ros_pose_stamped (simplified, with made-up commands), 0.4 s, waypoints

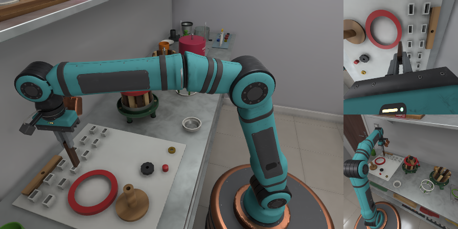R 814 -134 1008, 0 1 -100, 93 -37 0, 10. Base. Camera 600 414 1499, -18 -76 -62, -97 25 -2
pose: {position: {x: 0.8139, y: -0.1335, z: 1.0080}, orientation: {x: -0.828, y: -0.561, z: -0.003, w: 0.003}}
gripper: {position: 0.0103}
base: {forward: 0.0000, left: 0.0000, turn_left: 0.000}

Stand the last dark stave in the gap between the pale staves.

pose: {position: {x: 0.6846, y: -0.2276, z: 1.0178}, orientation: {x: -0.756, y: -0.655, z: 0.001, w: 0.000}}
gripper: {position: 0.0003}
base: {forward: 0.0001, left: -0.0001, turn_left: 0.000}
